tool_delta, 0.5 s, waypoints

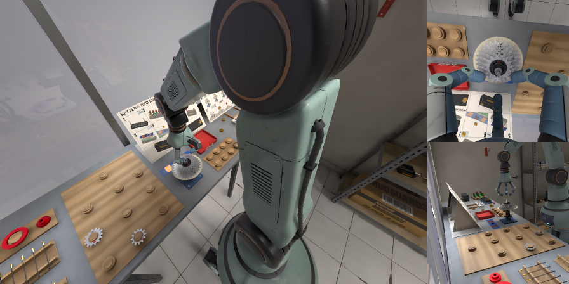R -121 491 370, 0 100 0, -92 0 -38, 47, tips 0 -32 133, 28 16 133, -27 16 133. Base. Camera 673, 0 74 67, 100 0 0

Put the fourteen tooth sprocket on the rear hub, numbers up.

R500500500500501500586t500454514i540523514m459524514 B500500500
